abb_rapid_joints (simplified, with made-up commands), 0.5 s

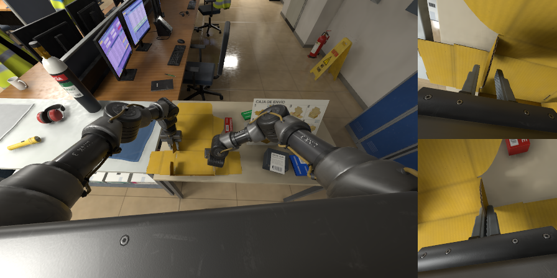R joints 64 3 -125 82 -43 -61 -12, 526 -70 57, 65 -5 -76, -8 -100 0, 2. L joints 70 1 -119 36 -65 17 -53, 553 169 66, -20 2 -98, -8 -100 0, 30. Torso joints 931. Base. Head -4 57. Camera 120 -6 813, 54 -4 -84, -8 -100 0
T_ROB_R: MoveAbsJ [64.4,3.2,-125.0,81.9,-42.7,-60.6,-11.5], v10, fine, tool0;
T_ROB_R: g_MoveTo 2.0;
T_ROB_L: MoveAbsJ [69.6,1.3,-119.2,36.4,-65.1,16.7,-53.5], v10, fine, tool0;
T_ROB_L: g_MoveTo 30.5;
Set_torso [930.6];
Set_base [0.0,0.0,0.0];
Set_head [-4.4,57.3];

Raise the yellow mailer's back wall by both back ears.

T_ROB_R: MoveAbsJ [64.4,3.1,-125.3,81.8,-42.3,-61.1,-11.5], v10, fine, tool0;
T_ROB_R: g_MoveTo 0.0;
T_ROB_L: MoveAbsJ [69.1,0.9,-119.6,35.5,-64.6,16.9,-53.7], v10, fine, tool0;
T_ROB_L: g_MoveTo 0.5;
